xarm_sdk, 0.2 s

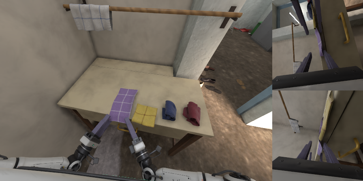R 395 83 792, 85 52 4, 6 -1 -100, 52. L 406 196 788, 89 -45 11, 12 -1 -99, 52. Base. Head 6 49. Camera 148 8 1356, 66 7 -75, 10 -100 0
right.set_servo_cartesian([394.9, 82.7, 792.2, -87.5, -2.1, -58.6])
right.set_gripper_position(343)
left.set_servo_cartesian([406.5, 196.2, 788.2, -83.6, 2.3, -116.6])
left.set_gripper_position(347)
base.move(0.0, 0.0, 0.0)
head.move(5.7, 48.7)

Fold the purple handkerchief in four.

right.set_servo_cartesian([394.1, 82.8, 793.5, -87.6, -1.5, -58.7])
left.set_servo_cartesian([405.6, 196.3, 791.3, -84.5, 2.3, -116.6])
base.move(0.2, 0.1, 0.0)
